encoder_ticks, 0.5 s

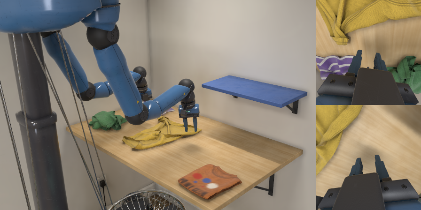R joints -4 15 87 -1 -95 -36, 559 -181 96, 14 0 -99, 64 -77 9, 34. L joints -5 17 85 -2 -95 -103, 565 181 95, 12 2 -99, -95 30 -10, 34. Torso joints 719. Base. Camera -616 -1298 815, 61 71 -34, 75 -66 -4
1998,2223,3042,2041,967,1643,34,1992,2243,3013,2027,963,879,34,719,0,0,2048

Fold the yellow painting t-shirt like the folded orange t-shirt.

1998,2223,3042,2041,968,1643,34,1961,2241,3015,2018,946,1105,34,719,0,0,2048
